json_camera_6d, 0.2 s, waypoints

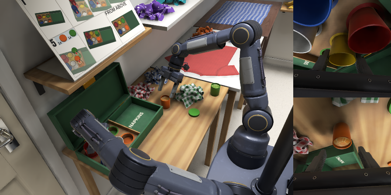R 99 -28 1133, -29 89 34, 65 44 -62, 74. L -201 168 975, 9 38 92, -100 5 7, 56. Base. Camera 802, -8 -77 -64
{"right": {"position": [0.099, -0.028, 1.133], "rotation": [0.704, -0.041, 0.709, 0.649, 0.445, -0.618], "gripper": 0.074}, "left": {"position": [-0.201, 0.168, 0.975], "rotation": [0.017, 0.925, -0.379, -0.996, 0.048, 0.072], "gripper": 0.056}, "base": [0.000, 0.000, 0.000]}

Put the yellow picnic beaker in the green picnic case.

{"right": {"position": [0.099, -0.029, 1.133], "rotation": [0.703, -0.041, 0.710, 0.649, 0.445, -0.617], "gripper": 0.074}, "left": {"position": [-0.201, 0.168, 0.975], "rotation": [0.017, 0.925, -0.379, -0.996, 0.048, 0.072], "gripper": 0.068}, "base": [0.000, 0.000, 0.000]}
